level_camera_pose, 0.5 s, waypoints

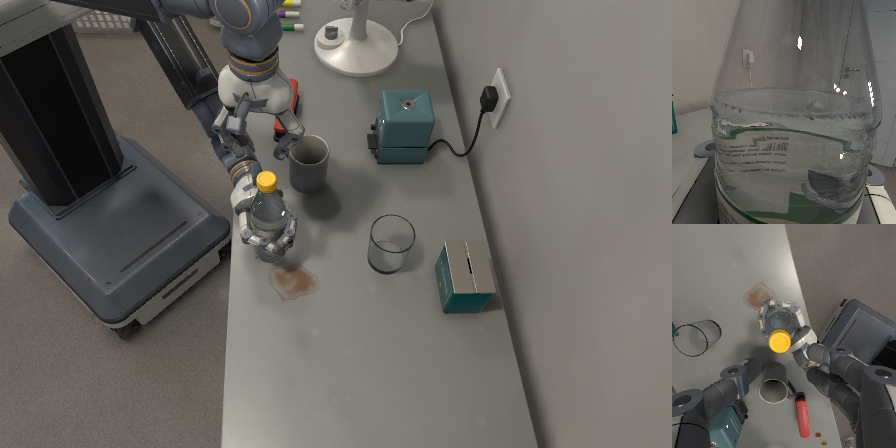R -68 595 517, 0 100 0, -98 0 19, 39, tips 0 -29 145, 12 28 147, -12 28 147. L -42 800 474, 41 -1 -91, -91 -1 -41, 0, tips 0 7 141, 12 -3 142, -12 -3 142. Camera 892, 6 84 55, 100 -7 0
R483649379500600500402500519039t500500500i500500500m500500500 L490700369541499409409499459000t500500500i500500500m500500500

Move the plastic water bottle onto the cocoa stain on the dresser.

R483649379500600500402500519040i500501500m500501500 L489702369541500409409500459000t500488495i500506498m500506498
